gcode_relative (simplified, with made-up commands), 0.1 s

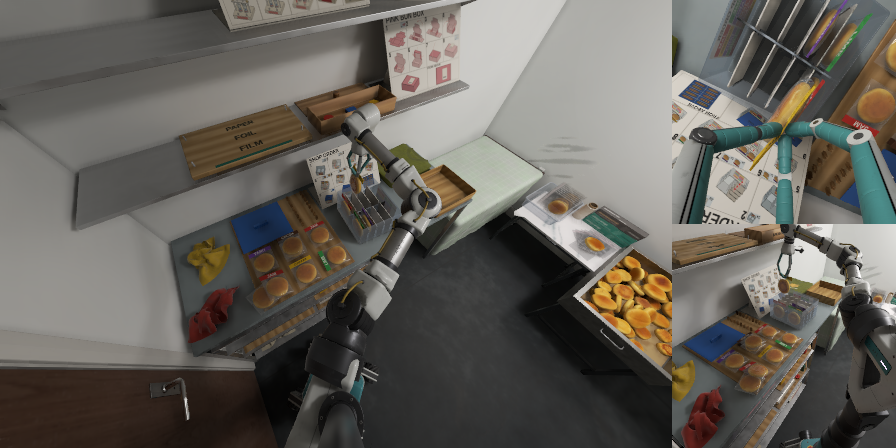R 213 -831 308, 6 -6 -100, 66 75 0, 3, tips 0 -8 200, 6 5 199, -6 5 199. Base. Head -68 56. Camera 15 -80 1053, 21 -51 -84, -93 -37 0

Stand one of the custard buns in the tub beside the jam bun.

G91 G1 X-0.3 Y0.6 Z-4.3 A0.0 B0.1 C0.5 S0.6
